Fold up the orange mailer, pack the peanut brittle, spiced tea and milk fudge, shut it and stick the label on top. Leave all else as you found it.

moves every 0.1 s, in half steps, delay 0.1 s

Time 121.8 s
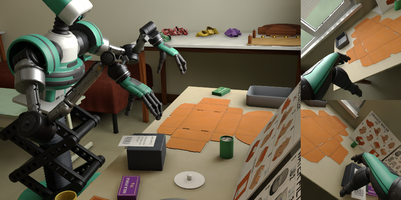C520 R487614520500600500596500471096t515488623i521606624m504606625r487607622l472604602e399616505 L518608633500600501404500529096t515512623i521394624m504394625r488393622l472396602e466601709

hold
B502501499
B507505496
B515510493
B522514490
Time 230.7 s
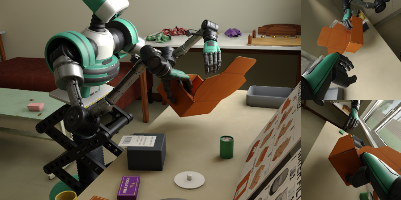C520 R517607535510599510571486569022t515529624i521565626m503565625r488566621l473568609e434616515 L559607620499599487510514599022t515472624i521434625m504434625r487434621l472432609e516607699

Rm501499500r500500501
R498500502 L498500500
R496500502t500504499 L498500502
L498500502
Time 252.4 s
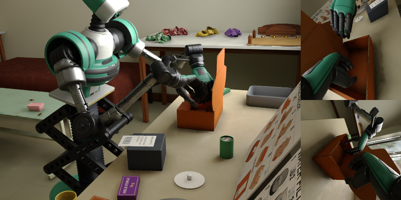C520 R536616549556583496530484594029t515524624i521568625m504568625r487569622l473571610e437628528 L545627588500600500474500597025t516474625i521435625m504434625r487434621l472432609e515615683

R473482473515516528500 L507436534498508500500
R473482473515516530500 L510452558494512500500
R473482473515516530500 L515464578492514500500
R473480473515518530500e512486490 L517474591490518500500
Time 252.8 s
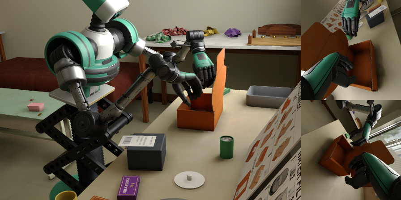C520 R529612544538592500543482588029t515524624i521568625m504568625r487569622l473571610e439624525 L547614596500600497480503598023t515473625i521435625m504434625r487434621l472432609e518611686

R473480473515518530500 L519476595490520498500
R473482475515516530500e503478480 L519480595492518498500
R473482473513516528500e493470466 L519480589492518500500
R477488477511512522500e487472466 L514484572494514500500
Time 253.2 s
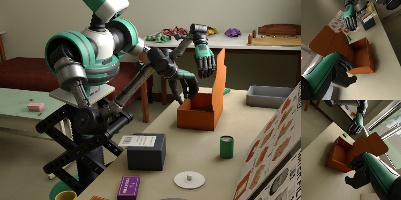C520 R523608539518598507558484580029t515524624i521568625m504568625r487569622l473571610e441620521 L551609616501599490493510599023t515473625i521435625m504434625r487434621l472432609e513609701

R483492485509510516500e489478476 L510490552496510500500
R492496490504506510500e494488486 L507496528498506502500
hold
hold
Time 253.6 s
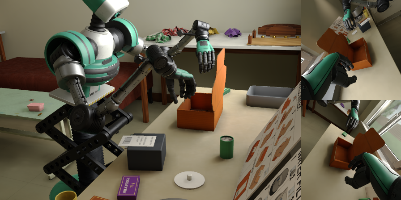C520 R519607536509599511564486576029t515524624i521568625m504568625r487569622l473571610e439615516 L553607625500599486500514599023t515473625i521435625m504434625r487434621l472432609e510607707

R500500500 L500500500
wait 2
R498500502
R498502502
hold
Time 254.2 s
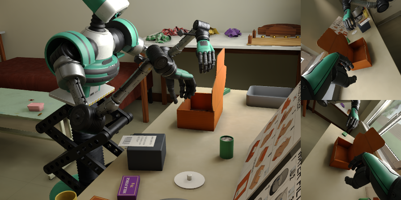C520 R519607536509599510564486576029t515524624i521568625m504568625r487569622l473571610e439615516 L553607625499599486500514599023t515473625i521435625m504434625r487434621l472432609e510607707

hold
hold
B501497500
B503487499
B506472499
